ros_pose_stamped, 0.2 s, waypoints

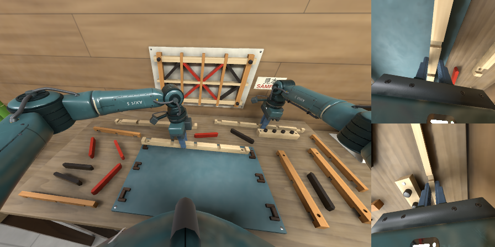R 603 -403 18, 1 0 -100, 99 -16 1, 11. L 454 7 56, -5 -17 -98, 99 -16 -2, 24. Base. Head 0 40. Camera 115 1 442, 77 0 -64, 0 -100 0
right_pose: {position: {x: 0.6034, y: -0.4031, z: 0.0185}, orientation: {x: 0.762, y: 0.647, z: 0.002, w: 0.002}}
right_gripper: {position: 0.0114}
left_pose: {position: {x: 0.4544, y: 0.0069, z: 0.0558}, orientation: {x: 0.759, y: 0.645, z: -0.074, w: 0.049}}
left_gripper: {position: 0.0241}
base: {forward: 0.0000, left: 0.0000, turn_left: 0.000}
head: {pan: -0.002, tilt: 0.698}

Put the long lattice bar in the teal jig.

right_pose: {position: {x: 0.6031, y: -0.4039, z: 0.0182}, orientation: {x: 0.763, y: 0.647, z: 0.003, w: 0.002}}
right_gripper: {position: 0.0000}
left_pose: {position: {x: 0.4526, y: -0.0028, z: 0.0527}, orientation: {x: 0.766, y: 0.635, z: -0.090, w: 0.055}}
left_gripper: {position: 0.0001}
base: {forward: 0.0000, left: -0.0001, turn_left: 0.000}
head: {pan: -0.004, tilt: 0.697}
